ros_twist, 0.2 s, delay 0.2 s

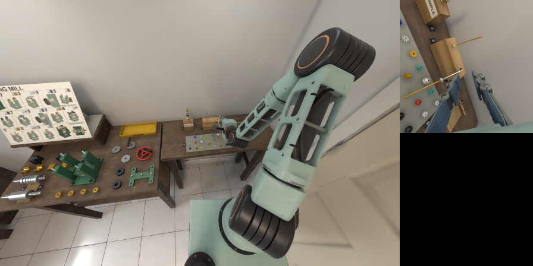R 557 -8 138, 87 9 -49, 49 3 87, 30. Base. Camera -5 134 734, 62 -1 -79, -2 -100 0

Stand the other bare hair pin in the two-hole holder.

twist: {linear: {x: -0.037, y: -0.006, z: -0.042}, angular: {x: -0.97, y: 0.33, z: 0.74}}
gripper: {position: 0.030}
cmd_vel: {linear: {x: 0.000, y: 0.000}, angular: {z: 0.00}}
